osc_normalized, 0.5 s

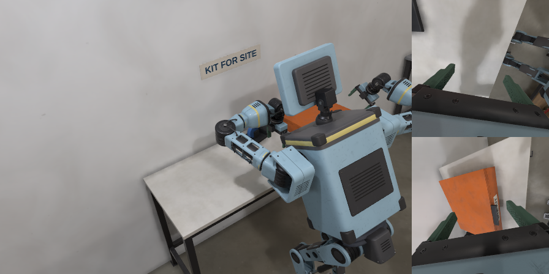R 375 -541 208, 56 4 -83, -83 -5 -56, 110. L 395 32 186, 2 0 -100, -100 -3 -2, 108. Base. Camera -712 916 1213, 76 -33 -56, -48 -87 -13

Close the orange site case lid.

done
